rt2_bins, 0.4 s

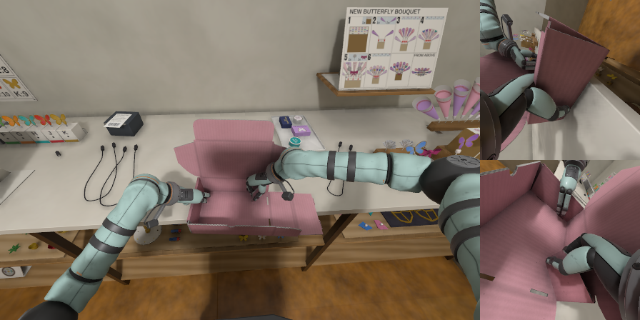R 501 -90 847, 0 0 -100, 37 93 0, 0, tips 27 36 102, 18 41 105, 5 35 100. L 499 101 839, 47 -4 -88, -1 100 -6, 11, tips 12 -30 103, 18 -53 105, 3 -54 105. Base. Camera 143 -9 1369, 71 -6 -70, -7 -100 1

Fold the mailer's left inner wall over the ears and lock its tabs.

0 128 128 130 128 128 128 255 135 109 138 130 147 139 129 128 129 128 128 129 128 128 128 254 128 128 128 128 128 128 128 128 128 128 128 128
